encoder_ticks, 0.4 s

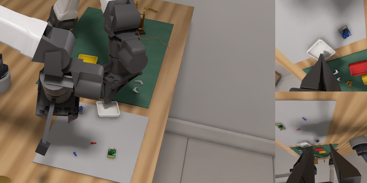R joints 16 -1 110 73 53 -96, 291 -162 106, -20 57 -80, -93 -36 -2, 42. L joints 41 26 89 67 97 101, 336 35 43, 5 11 -99, -87 49 1, 0. Camera 657 -902 813, -20 78 -59, 94 33 12
2234,2038,3299,2884,2651,960,42,2509,2341,3061,2814,3151,3201,0

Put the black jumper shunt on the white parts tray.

2234,2038,3299,2884,2651,960,42,2509,2342,3088,2786,3151,3200,0
